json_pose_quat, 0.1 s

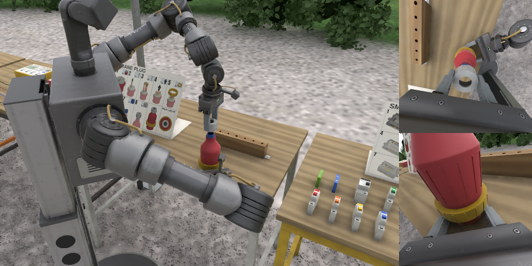R 451 -2 876, 16 91 -38, 99 -17 0, 69. L 452 9 1083, 0 1 -100, -75 -66 -1, 49. Base. Camera 67 -942 1684, 29 80 -53, 94 -34 0
{"right": {"position": [0.451, -0.002, 0.876], "rotation": [0.360, -0.634, -0.534, -0.428], "gripper": 0.069}, "left": {"position": [0.452, 0.009, 1.083], "rotation": [0.005, -0.912, 0.409, 0.004], "gripper": 0.049}, "base": [0.000, 0.000, 0.000]}

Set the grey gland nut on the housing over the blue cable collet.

{"right": {"position": [0.451, -0.002, 0.877], "rotation": [0.361, -0.634, -0.534, -0.428], "gripper": 0.062}, "left": {"position": [0.452, 0.010, 1.080], "rotation": [0.004, -0.912, 0.409, 0.004], "gripper": 0.044}}
